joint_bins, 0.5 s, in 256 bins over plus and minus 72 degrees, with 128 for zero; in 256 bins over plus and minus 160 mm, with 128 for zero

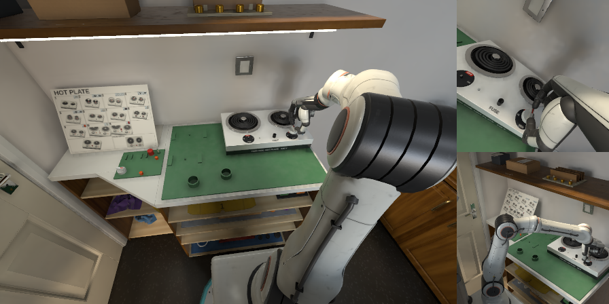R joints 31 11 99 16 47 -61, 628 -238 124, 0 0 -100, 100 1 0, 14, tips 24 41 155, 25 90 157, 9 64 89, -15 60 79, -31 59 72. Torso joints 443. Base. Head -7 46. Camera 21 146 631, 69 -8 -72, -12 -99 0

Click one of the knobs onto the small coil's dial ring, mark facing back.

127 130 127 123 128 135 0 128 128 128 128 128 128 128 128 128 128 128 128 128 128 128 128 128 128 128 128 128
